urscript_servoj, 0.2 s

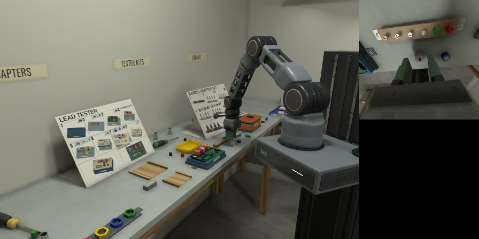R joints 89 51 99 0 30 143, 69 -464 56, 0 0 -100, -78 -62 0, 38. Torso joints 584. Base. Camera 792 707 540, -33 -90 -28, -94 35 -1
servoj([1.5520, 0.8873, 1.7353, 0.0014, 0.5171, 2.4903])
rq_move(153)
set_torso([0.584])
set_base([0.000, 0.000, 0.0000])

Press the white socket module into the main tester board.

servoj([1.5519, 0.9144, 1.7234, 0.0013, 0.5018, 2.4894])
set_base([0.000, 0.000, -0.0001])
